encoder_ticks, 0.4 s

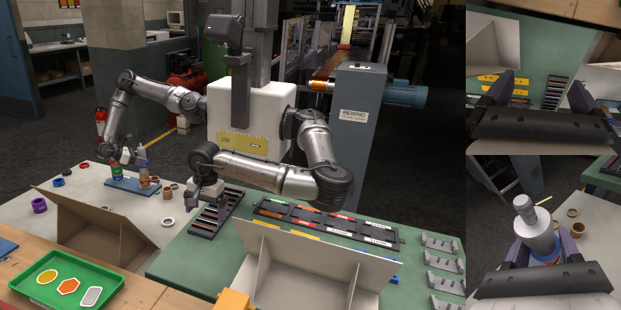R joints 48 106 -101 108 -57 92 -155, 60 -519 174, -68 59 -43, 65 76 0, 52. L joints 87 25 -83 111 89 -96 86, 446 44 309, 0 0 -100, 0 -100 0, 94. Torso joints 387. Base. Camera 1111 425 865, -82 -37 -44, -42 91 2
2589,3253,900,3277,1401,3100,285,52,3034,2333,1100,3313,3061,957,3026,94,387,0,0,2048

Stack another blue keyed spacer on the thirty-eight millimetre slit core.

2570,3198,865,3232,1400,3047,261,42,3034,2333,1100,3313,3061,957,3026,94,387,0,0,2048
